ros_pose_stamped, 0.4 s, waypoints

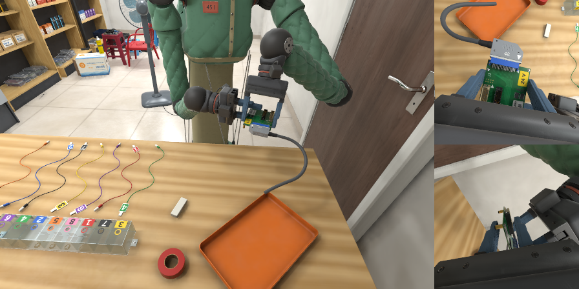R 645 40 183, 50 87 -1, 0 0 100, 30. L 693 31 186, 41 -23 -88, -47 -88 1, 79. Camera 1207 -184 537, -76 14 -64, 16 99 3
right_pose: {position: {x: 0.6447, y: 0.0405, z: 0.1832}, orientation: {x: 0.183, y: 0.685, z: 0.681, w: 0.182}}
right_gripper: {position: 0.0300}
left_pose: {position: {x: 0.6932, y: 0.0306, z: 0.1856}, orientation: {x: 0.942, y: -0.236, z: 0.232, w: 0.064}}
left_gripper: {position: 0.0791}

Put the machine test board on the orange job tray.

right_pose: {position: {x: 0.6114, y: -0.0177, z: 0.1874}, orientation: {x: 0.182, y: 0.685, z: 0.681, w: 0.182}}
left_pose: {position: {x: 0.7042, y: 0.0281, z: 0.1851}, orientation: {x: 0.938, y: -0.249, z: 0.231, w: 0.067}}
left_gripper: {position: 0.0693}
